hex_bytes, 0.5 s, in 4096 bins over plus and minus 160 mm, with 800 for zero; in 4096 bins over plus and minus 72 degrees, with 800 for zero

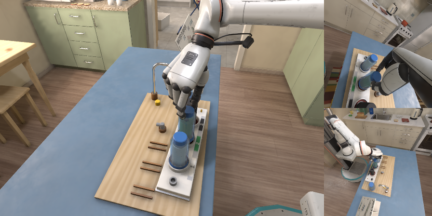R 75 411 456, 0 100 0, -65 1 -76, 21, tips 22 37 177, 22 95 178, 9 64 89, -14 60 80, -31 59 72. Base. Camera 606, -1 66 75, 100 2 0

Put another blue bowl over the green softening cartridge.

800804830800800800F50800800800800800800800800800800800800800800800800800800
